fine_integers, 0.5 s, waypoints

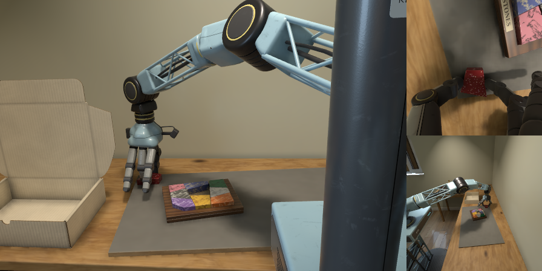R 800 528 39, -1 0 -100, -98 18 1, 44, tips 0 -35 175, 30 120 161, 0 32 178, -30 118 163. Base. Camera -297 301 544, 94 4 -33, 3 -100 -5
80014,52822,3931,19997,-24085,-99,4367,0,-3520,17546,3035,11991,16112,0,3177,17760,-3034,11814,16280,0,0,0

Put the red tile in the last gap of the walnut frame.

79804,52606,7433,19529,-24479,-100,2867,0,-1883,17135,3034,10518,17123,0,736,17010,-3034,10660,17140,16,0,0
